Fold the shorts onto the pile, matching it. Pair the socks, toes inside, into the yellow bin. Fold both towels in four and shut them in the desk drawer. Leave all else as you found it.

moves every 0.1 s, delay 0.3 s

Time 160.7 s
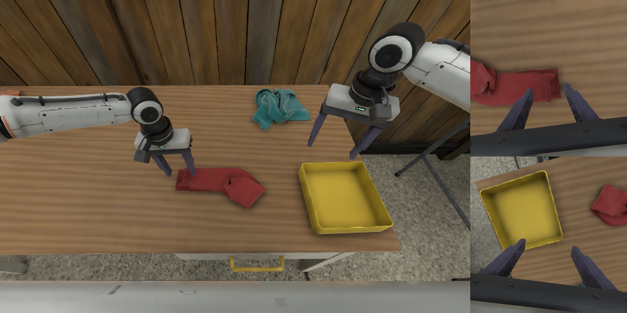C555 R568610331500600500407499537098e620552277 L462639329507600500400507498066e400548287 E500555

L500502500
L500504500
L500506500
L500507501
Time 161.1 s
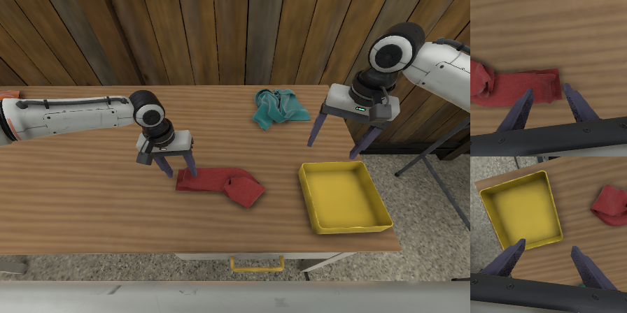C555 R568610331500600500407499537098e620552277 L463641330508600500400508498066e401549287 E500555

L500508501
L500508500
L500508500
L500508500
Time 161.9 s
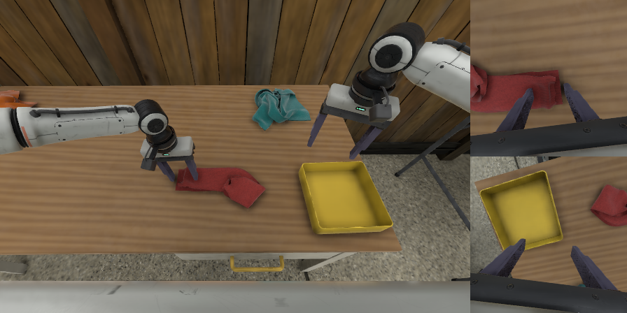C555 R568610331500600500407499537098e620552277 L463648330508600500400508498066e402552288 E500555

hold
hold
L500501500
L500502500
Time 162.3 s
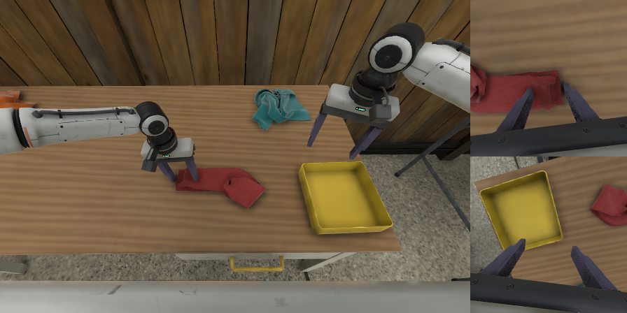C555 R568611331500600500407499537098e620552277 L463649330508600500400508498066e402552288 E500555

L500503499501500500500
L500503499
L500503500
hold
hold
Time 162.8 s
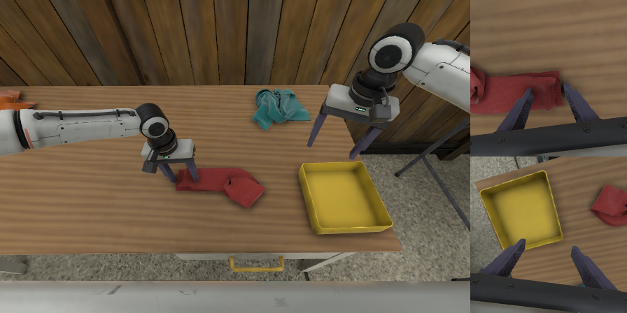C555 R568611331500600500407499537098e620552277 L463649330508600501400508498066e402552288 E500555

hold
L500503500500500499494
L502503500
L504503500500500499492
L506502500500500498492
L507502499500500497500
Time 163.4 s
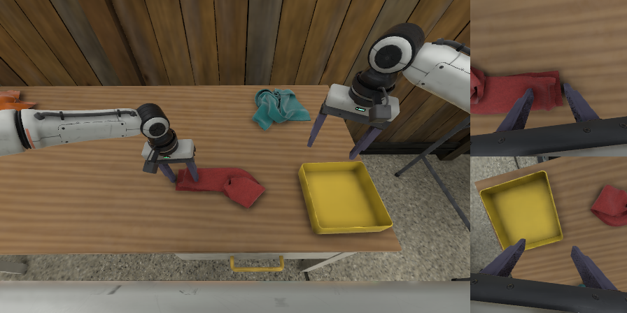C555 R568611331500600500407499537098e620552277 L463649330507600501400507498066e402552288 E500555

L506502499500500497493
L507502499500500497500
L506502500500500497493
L507502500500500497500
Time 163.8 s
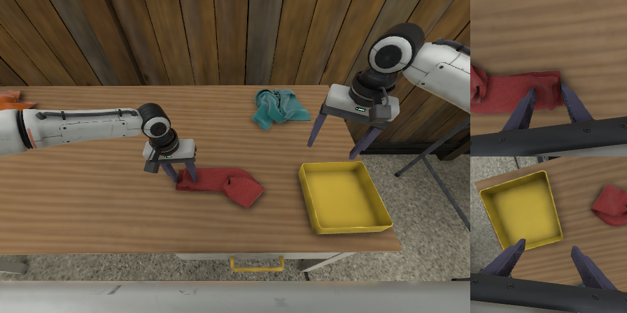C555 R568611331500600500407499537098e620552277 L463649330508600501400508498054e403553288 E500555

L506502500500500497493
L507502500500500496500
L505502500500500496492
L507502500500500495500
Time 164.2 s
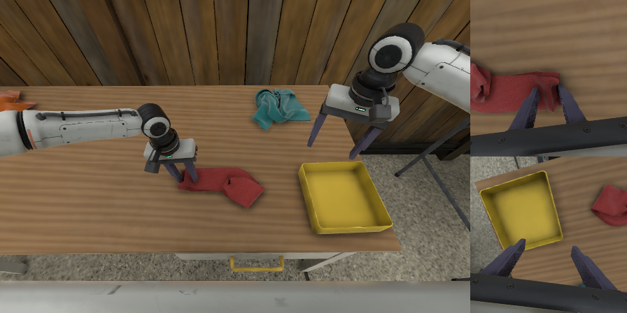C555 R568610331500600500407499537098e620552277 L465649330510599500401510498041e403553288 E500555

L505502500500500495493
L507502500
L504502500500500497494
L505502500
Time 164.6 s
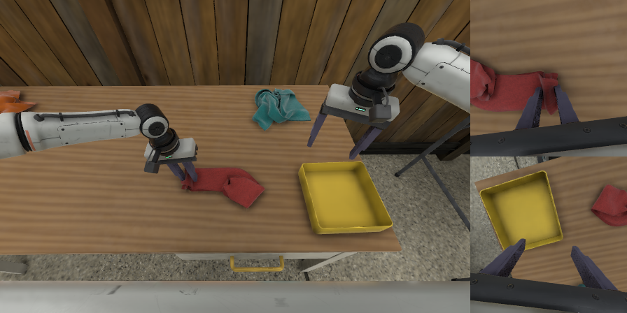C555 R568610331500600500407499537098e620552277 L467649330515599500401515497028e402554287 E500555

L502502500500500499494
hold
L500502500
L500502500500500500496
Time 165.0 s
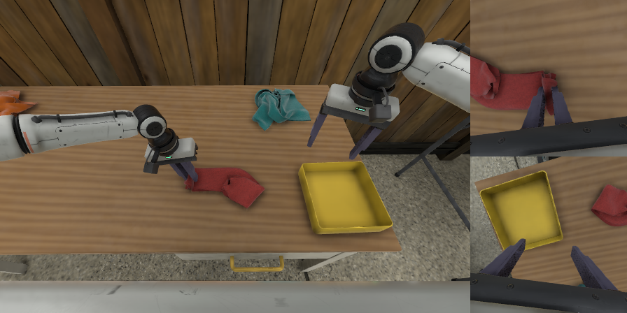C555 R568610331500600500407499537098e620552277 L469649330519598500402519498015e401555287 E500555

L499503500
L499503500
hold
L499503500500500500497
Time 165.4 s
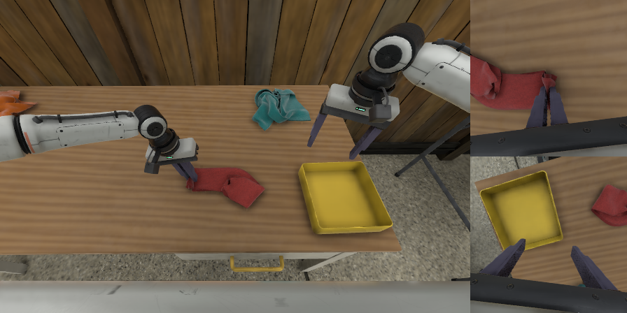C555 R568610331500600500407499537098e620552277 L469649330520598500402520498007e401555287 E500555

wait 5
L499500500
L500496500
L502491500
L503486500
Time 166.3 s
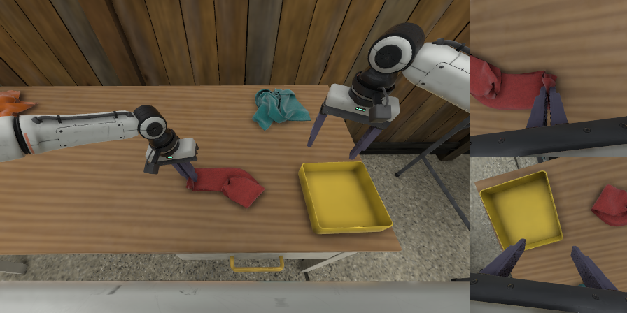C555 R568610331500600500407499537098e620552277 L469649330520598501402520498006e401555286 E500555

L504485500
L505486500
L507487501501502502500
L507488500501504504500
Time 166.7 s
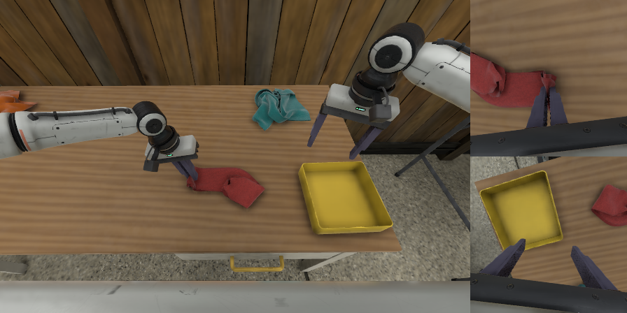C555 R568610331500600500407499537098e620552277 L470646330520598501402520498006e401553286 E500555

L508488500501505504500
L509489500501505504500
L510490500501505505500
L511491500501505505500
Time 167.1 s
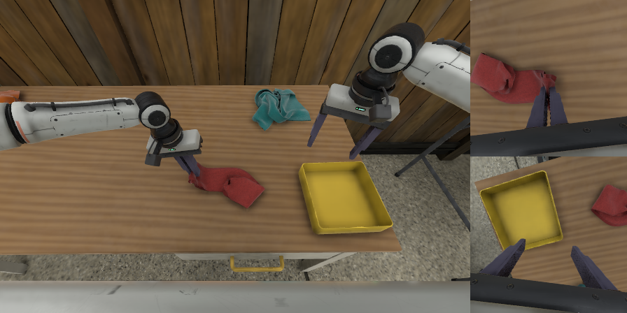C555 R568610331500600500407499537098e620552277 L473640330517599501401517501006e402551288 E500555

L511493499501505504500
L512493499501505504500
L513493500501505504500
L512495500501504504500
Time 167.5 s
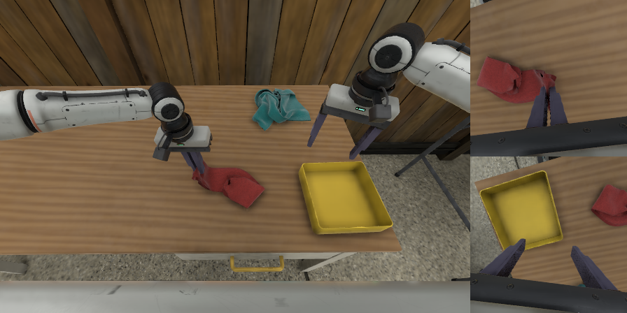C555 R568610331500600500407500537098e620552277 L477635330510599502401510509006e408548292 E500555

L510497500501503503500
L507497500501503502500e510494505
L504498500
hold
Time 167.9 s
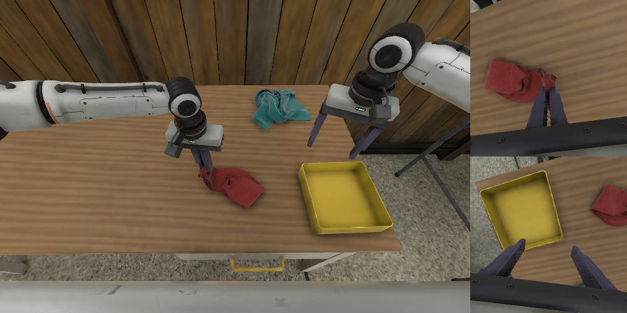C555 R568611331500600500407500537098e620552277 L483632329505600503401504516006e414546295 E500555

hold
hold
L503500499500501501500
L506499499500503502500
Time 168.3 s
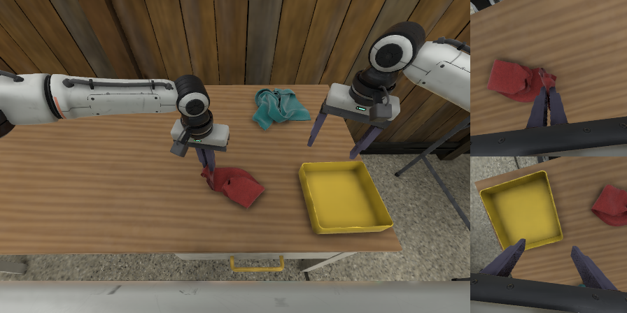C555 R568610331500600500407500537098e620551277 L485631330503600503402502518006e417544297 E500555

L510499499501504504500
L512499498501505505500
L513499497501506506500
L513499497502507505500
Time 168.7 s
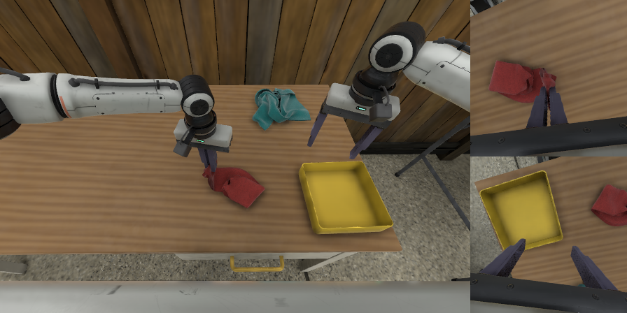C555 R568610331500600500407499537098e620551277 L487631329501600503402500521006e419544297 E500555

L512499497502507505500
L512499496501506506500
L512500496501506506500
L513501495502507505500
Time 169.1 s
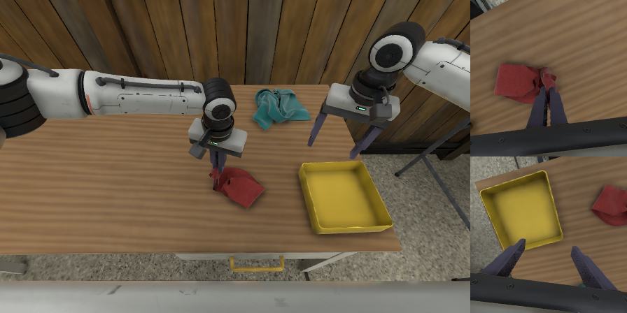C555 R568610331500600500407500537098e620551277 L492631328493600506405492530006e427543300 E500555

L512502494502507505500
L511504494501506505500
L510506494501505505500
L509507494501505505500
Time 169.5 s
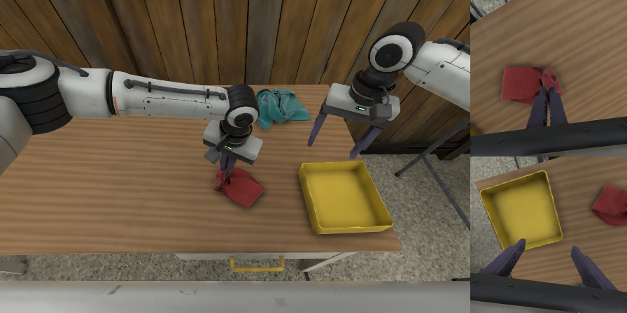C555 R568610331500600500407500537098e620551277 L498631326485598509409483538006e437543301 E500555

L509508494502506505500
L508509494502506504500
L508510494501504503500
L507510496501503503500
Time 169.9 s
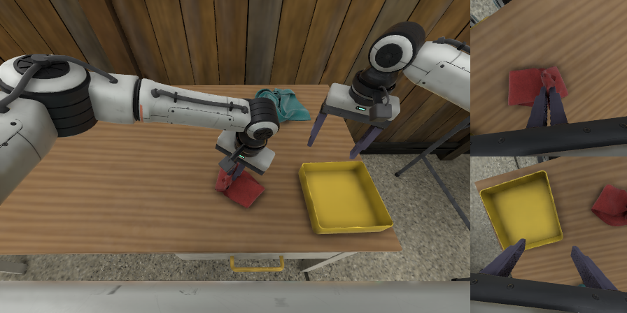C555 R568610331500600500407500537098e620551277 L502633323479597512414475545006e446544302 E500555

L506511496
L505512496e508505498
L504511498e505504498
L503508498500500500512e505503499
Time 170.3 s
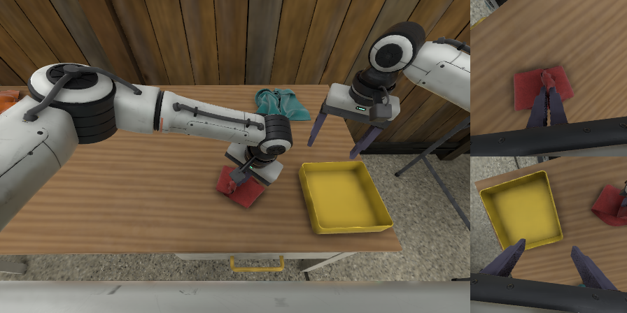C555 R568610331500600500407500537098e620551277 L506638321474595515419470550006e453547301 E500555

L505504497
L507501497499500499518
L507500496497500495500
L507500495494500491506
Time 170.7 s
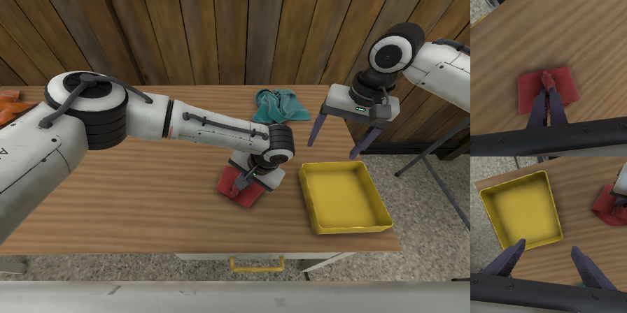C555 R568610331500600500407500537098e620551277 L507642320474595515419470550006e456549300 E500555

L506499496493500489500
L506499496494500489500
L508499495496500493500
L508500495
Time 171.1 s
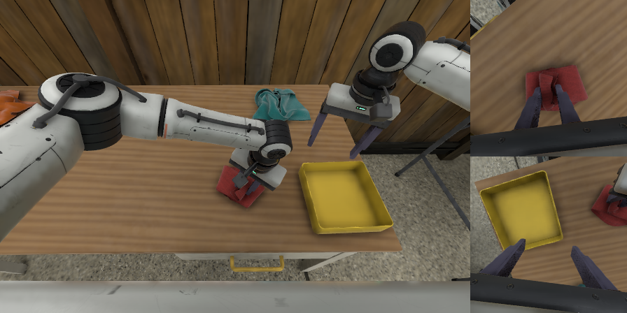C555 R568610331500600500407499537098e620551277 L511642318483598509416481551030e453550300 E500555

L508500495
L508500495
L508500496
L508501496
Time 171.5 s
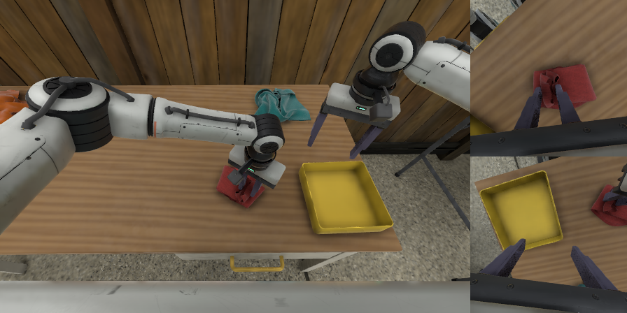C555 R568610331500600500407499537098e620551277 L514642316492600505415491552030e449551301 E500555

L508500495
L507500495
L508500495
L508500495
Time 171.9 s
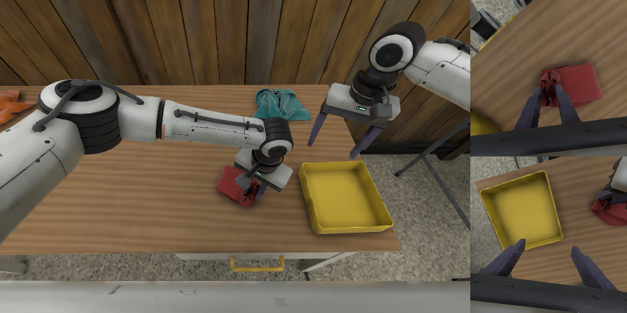C555 R568610331500600500407499537098e620551277 L518642314492600505415490552030e452552300 E500555

L508500495
L508500495
L508500495
L507500496
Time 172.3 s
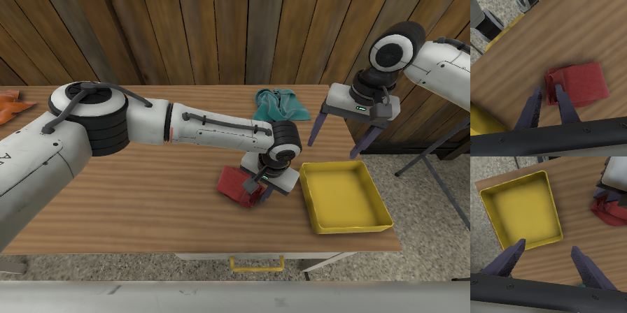C555 R568610331500600500407499537098e620551277 L521642312492600505415490552030e455552300 E500555

L504500498
hold
hold
L500490499500500500503e500491502
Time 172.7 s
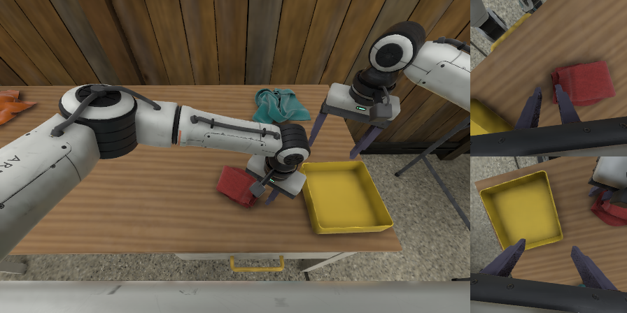C555 R568610331500600500407499537098e620551277 L524642310492600505415490552030e458553299 E500555

L500477499500500500510
L499465500501499500500
L497458500501497499512
L487460503501492499500
